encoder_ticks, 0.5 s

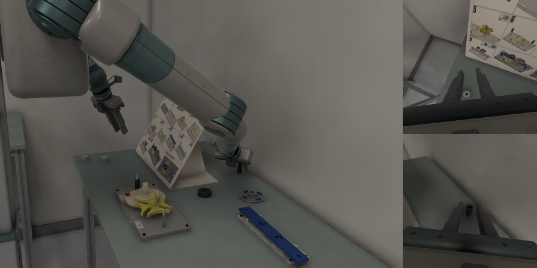R joints 57 -2 -104 52 7 -17 -109, 731 203 35, 57 57 -59, 71 -71 0, 38. L joints 24 89 -80 137 9 -62 -70, 338 504 127, 41 23 -88, 49 -87 0, 34. Torso joints 935. Base. Camera -20 -1011 592, 41 86 -30, 91 -42 4
2695,2025,867,2636,2133,1854,810,38,2316,3062,1133,3602,2149,1348,1252,34,935,0,0,2048

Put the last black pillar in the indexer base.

2695,2022,865,2631,2136,1856,810,0,2316,3062,1133,3602,2149,1348,1252,34,935,0,0,2048
